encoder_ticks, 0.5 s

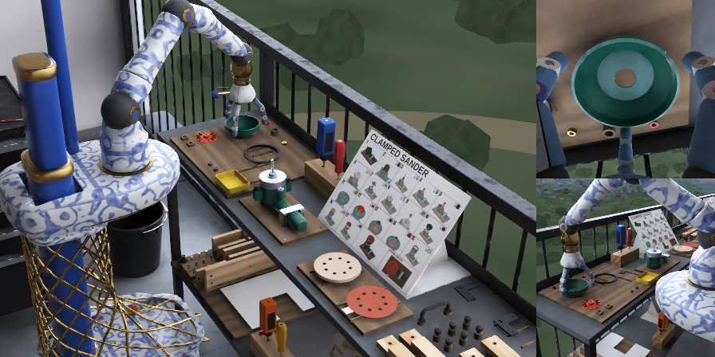R joints -29 46 -9 88 10 46 -27, 546 203 52, 0 1 -100, 73 69 0, 135, tips 0 -76 147, 66 38 147, -65 38 147. Torso joints 515. Base. Camera -596 -2048 1298, 42 76 -50, 88 -48 0
1720,2577,1943,3048,2158,2574,1735,135,0,-76,147,66,38,147,-65,38,147,515,0,0,2048

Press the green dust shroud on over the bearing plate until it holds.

1720,2577,1943,3047,2157,2575,1736,87,0,-54,148,40,23,148,-39,23,148,515,0,0,2048
